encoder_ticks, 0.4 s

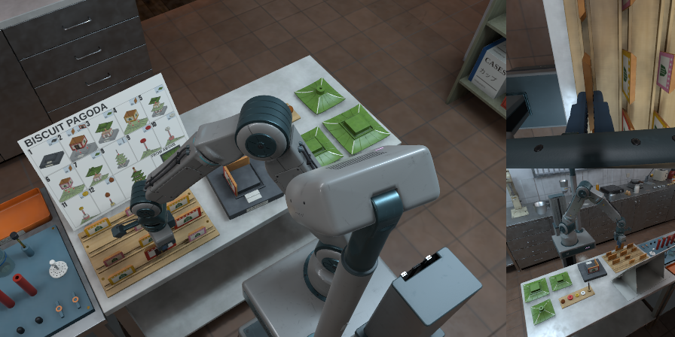R joints -30 27 22 114 -15 41 151, 363 343 69, 0 1 -100, 100 1 0, 7. Torso joints 484. Base. Camera -240 425 1195, 49 -30 -82, -53 -85 -1
1702,2357,2301,3342,1877,2519,3766,7,484,0,0,2048

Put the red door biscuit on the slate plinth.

1841,2218,2305,3429,1958,2559,3606,8,484,0,0,2048
